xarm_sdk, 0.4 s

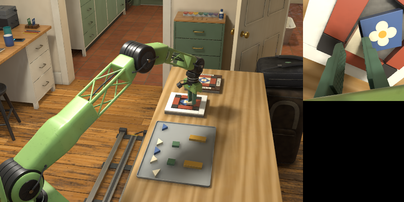R 1118 50 865, 0 0 -100, 23 97 0, 27. Base. Camera -309 -1047 1886, 62 61 -49, 70 -71 -1
arm.set_servo_cartesian([1118.4, 50.3, 865.4, 180.0, 0.0, 166.5])
arm.set_gripper_position(217)
base.move(0.0, 0.0, 0.0)

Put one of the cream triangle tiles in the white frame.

arm.set_servo_cartesian([1117.5, 50.6, 860.8, 180.0, 0.0, 166.5])
arm.set_gripper_position(184)
base.move(0.1, 0.0, 0.0)
